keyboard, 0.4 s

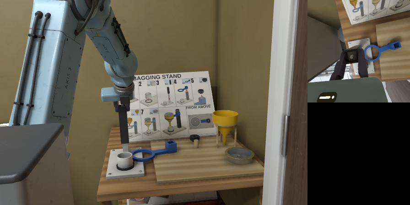R -109 224 878, -4 85 52, 100 -1 9, 28. Base. Camera 1258, -1 23 97, 100 5 0

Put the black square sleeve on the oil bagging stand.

> f33 x10
